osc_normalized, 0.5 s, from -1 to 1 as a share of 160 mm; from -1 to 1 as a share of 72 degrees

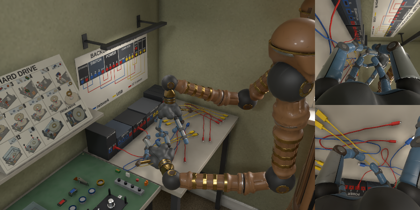R 636 -48 82, -8 7 -99, 47 88 3, 26, tips 0 -23 163, 146 0 158, 0 23 163, -146 0 157. L 638 116 134, 74 -67 0, 48 52 71, 43, tips 0 32 179, 31 0 179, 0 -31 179, -31 0 179. Base. Camera -10 1139 1011, 45 -74 -49, -85 -52 0

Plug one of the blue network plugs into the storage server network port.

[0.249, -0.036, -0.050, 0.037, -0.005, -0.653, 0.74, 0.000, 0.000, 0.000, 0.000, 0.000, 0.000, 0.000, 0.000, 0.000, 0.000, 0.000, 0.000, 0.000, 0.000, 0.000, 0.000, 0.000, 0.000, 0.56, 0.000, 0.000, 0.000, 0.000, 0.000, 0.000, 0.000, 0.000, 0.000, 0.000, 0.000, 0.000, 0.000, 0.000, 0.000]
